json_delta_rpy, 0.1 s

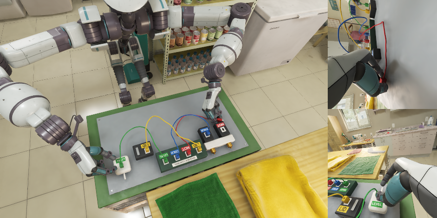R 837 -279 106, 12 66 -74, 99 -12 5, 10, tips 25 38 152, 24 80 154, 9 56 79. L 777 290 26, 65 35 -68, -48 88 -1, 9, tips 21 -37 153, 23 -79 155, 9 -54 93. Base. Camera 1080 -190 840, -48 24 -85, 37 93 5

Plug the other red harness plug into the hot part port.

{"right": {"position": {"x": -6.5, "y": -9.2, "z": 18.8}, "grip": 0.10, "thumb": {"thumb_x": -1.2, "thumb_y": -1.1, "thumb_z": 0.0}, "middle": {"middle_x": 0.0, "middle_y": -1.0, "middle_z": 3.0}}, "left": {"position": {"x": 0.8, "y": 1.3, "z": 0.2}}}
